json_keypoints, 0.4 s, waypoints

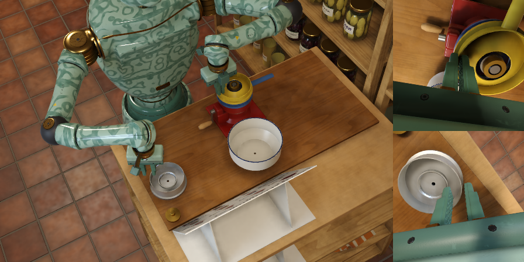R 542 -208 103, -1 -4 -100, -46 -89 4, 20. L 415 125 182, 0 0 -100, -2 100 0, 4. Base. Camera 1457 -351 1533, -56 20 -81, 44 89 -8
{"right": {"points": [542.7, -203.7, 223.4, 551.1, -190.7, 102.8, 533.0, -226.0, 104.2]}, "left": {"points": [415.1, 124.9, 301.9, 414.7, 137.1, 181.9, 415.1, 113.2, 181.8]}, "base": [0.0, 0.0, 0.000]}

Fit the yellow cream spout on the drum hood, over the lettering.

{"right": {"points": [536.0, -207.1, 198.9, 545.3, -190.9, 78.7, 526.8, -226.1, 79.1]}, "left": {"points": [415.7, 124.9, 301.4, 415.1, 144.7, 181.5, 415.8, 105.8, 181.4]}}
